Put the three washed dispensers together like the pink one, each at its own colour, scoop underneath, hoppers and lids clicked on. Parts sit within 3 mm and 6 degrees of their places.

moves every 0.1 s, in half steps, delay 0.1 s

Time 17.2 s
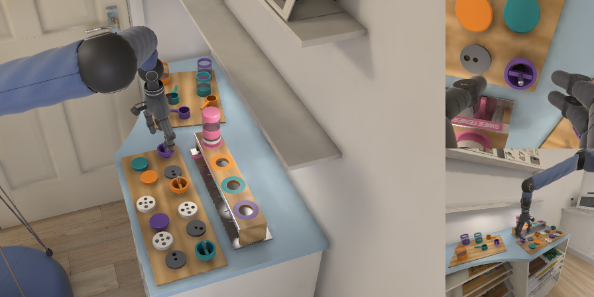C542 R450765560505600504452499588085t500444677i515551678m485551678e441631459

R498498500t500504499
Rt500509499i500495499m500495499
Rt500502500i500501500m500501500
hold
R496496500t500498500
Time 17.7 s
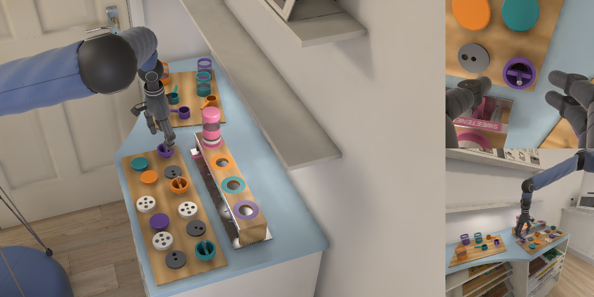C542 R451765561505600504452499588075t500450676i515548678m485548678e441631459

R496494500
hold
hold
hold
R498518500t500505500i500495500m500495500
R500538502
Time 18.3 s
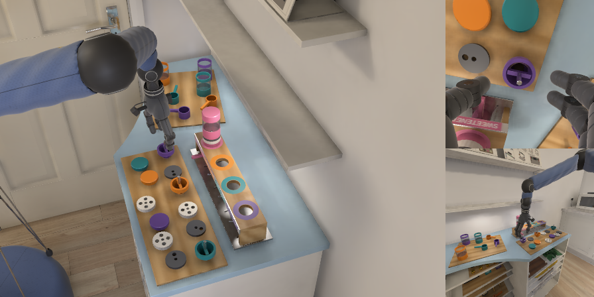C542 R450765560505600504452499588078t500449676i515550678m485550678e441631459

R500548502t500505500i500495500m500495500
R500542502502498498500t500505500i500495500m500495500e510528503
R498530500t500505500i500495500m500495500e506520503
R496518502t500505500i500495500m500495500
Rt500505500i500495500m500495500
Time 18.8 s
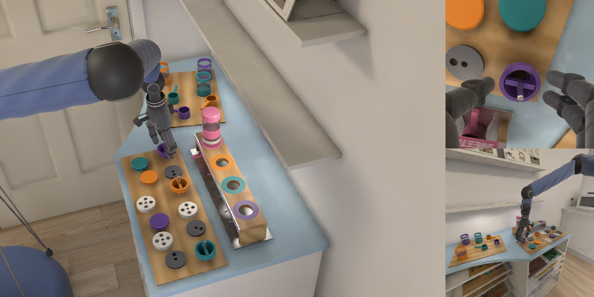C542 R451776561506600505451499587064t500456676i515543678m485543678e443637461

Rt500505500i500495500m500495500
R498498500t500505500i500495500m500495500
Rt500505500i500495500m500495500
Rt500505500i500495500m500495500
Rt500499500i500495500m500500499
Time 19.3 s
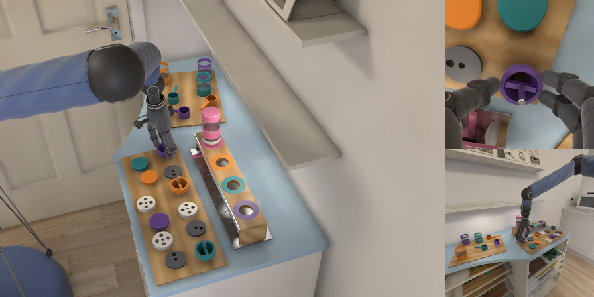C542 R451777561506600505451498587051t500463677i515536678m485537678e444639461

Rt500510498i500493498m500492498
Rt500521494i500485496m500484496
Rt500530489i500479493m500478494
R496494500t500529490i500480494
R496480500i500478494m500477494
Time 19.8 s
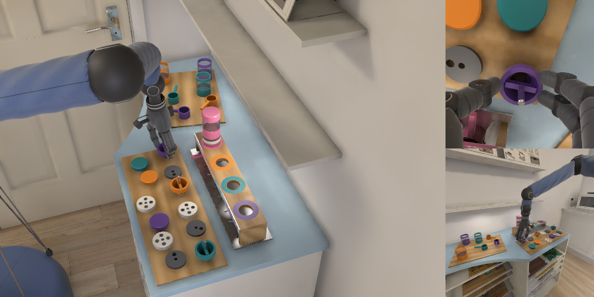C542 R451777561506600505451498587047t500465676i515534678m485535678e444639461

R500462498
R511440487
R524424474e481462461
R539426457e478464448
R555436441e477476438
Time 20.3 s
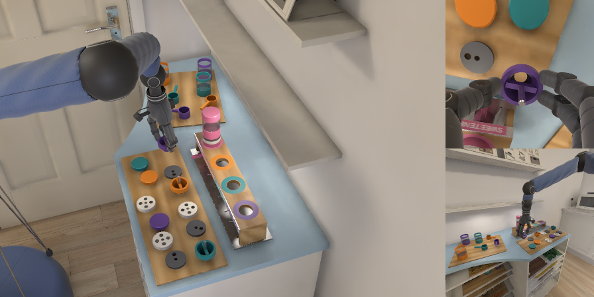C542 R454766558506600505451498587046t500466676i515533678m485535678e441632455

R565452432e480494433
R568462430e488524429
R570470426e490532433
R570478424e487520441
R570480426e486508453
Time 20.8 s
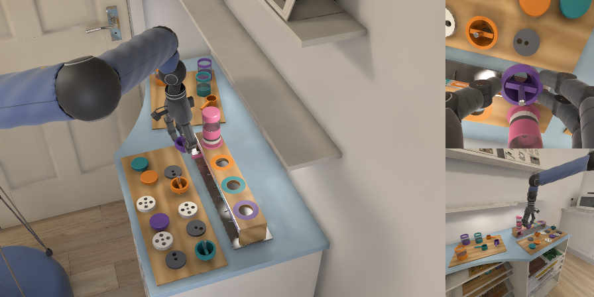C542 R471754539505600506451498587046t500466676i515533678m485535678e436632436

R570484426e487508459
R572486426e487508463
R574488424e489510467
R574488424e492510473
R572490424e494510480
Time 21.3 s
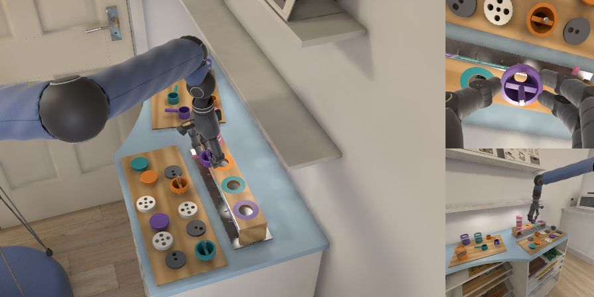C542 R491751519505600505451498587046t500466676i515533678m485535678e432634425

R572494424e495510482
R570498424e499512490
R568506426e501514494
R563514435
R544520454e510534497
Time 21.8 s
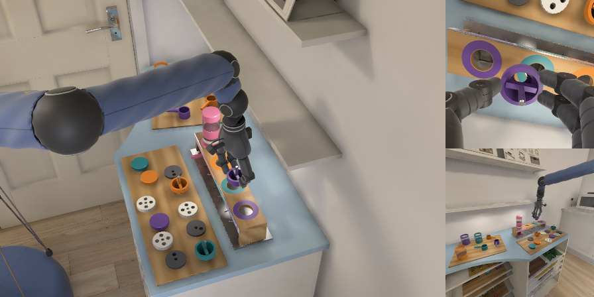C542 R511751498505600505451498587046t500466676i515533678m485535678e430636420

R526522472e512544495
R509514487
hold
hold
R496496502
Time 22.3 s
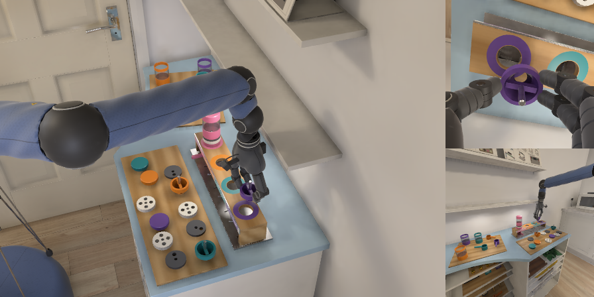C542 R518756490505600505451498587046t500466676i515533678m485535678e431642418

hold
R496498496
R493498487
R488500475
R485502467
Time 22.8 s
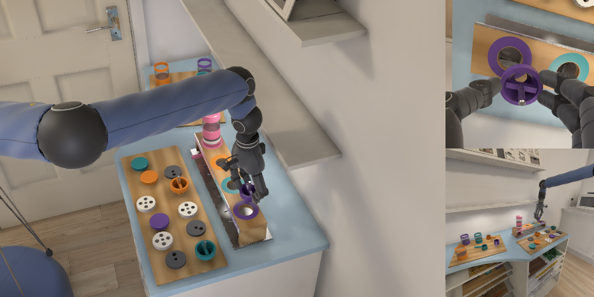C542 R518756489506600505451499587046t500466676i515533678m485535678e431642417

R486506471502500500500
R490512481
R493514491
R496510500
R498508502
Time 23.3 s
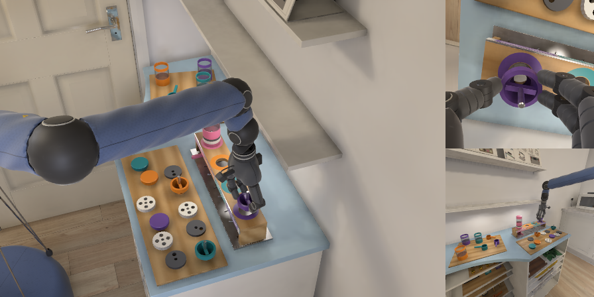C542 R516759483506600506451498587045t500466676i515531678m485536678e428645411

R498508500
R496508500
R496506500
R498510502
R500512502
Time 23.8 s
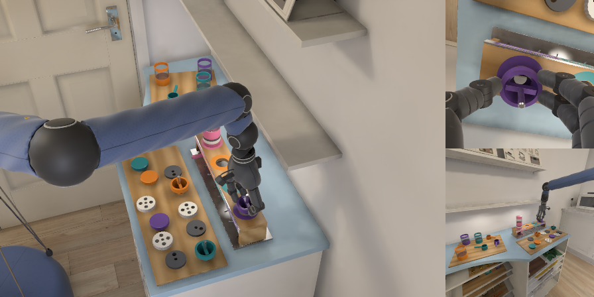C542 R515762483506600505451498587045t500466676i515531678m485536678e429646411

R502512502
R502512502
hold
hold
hold
